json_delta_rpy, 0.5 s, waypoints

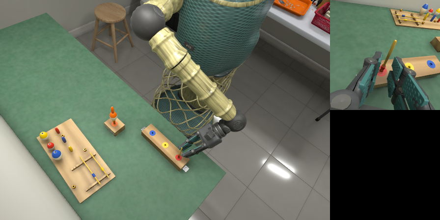R 595 330 891, 73 -33 -61, -42 -91 -2, 22. Base. Camera 1005 439 1735, -48 -30 -82, -67 73 13

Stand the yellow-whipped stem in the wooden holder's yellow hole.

{"arm": {"position": {"x": -2.9, "y": -10.3, "z": 79.2}, "rotation": {"roll": 9.0, "pitch": 6.1, "yaw": -6.3}}, "base": {"forward": 0.1, "left": 0.0, "turn_left": 0.0}}
